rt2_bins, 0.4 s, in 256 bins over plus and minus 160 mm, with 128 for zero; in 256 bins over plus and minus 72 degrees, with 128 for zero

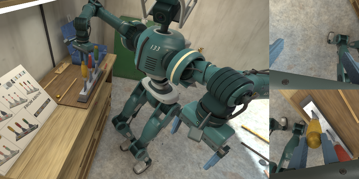R 369 -233 1034, 0 -1 -100, 42 -91 1, 26. L 310 471 1123, 0 0 -100, 0 -100 0, 110. Base. Camera 608 551 1481, -50 -61 -61, -83 55 13

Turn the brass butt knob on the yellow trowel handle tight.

0 128 129 128 128 128 44 255 128 128 128 128 128 128 0 128 128 128
